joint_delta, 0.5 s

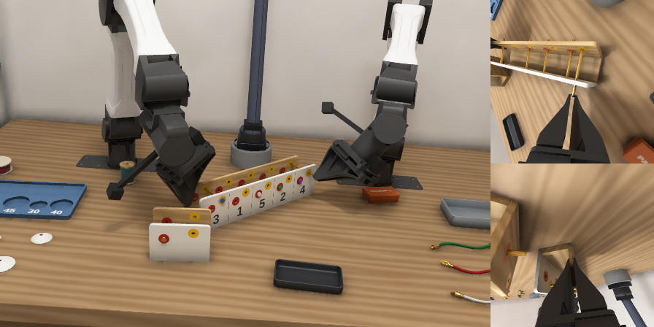R joints 27 13 110 66 58 -106, 297 -122 40, -36 41 -84, -76 -65 1, 6. L joints 15 -29 150 44 58 55, 184 142 61, 7 -56 -82, -56 66 -50, 8. Camera 1157 -17 509, -91 0 -41, -2 100 6

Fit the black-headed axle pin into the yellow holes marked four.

R500500500500500499494 L545474518485505550492
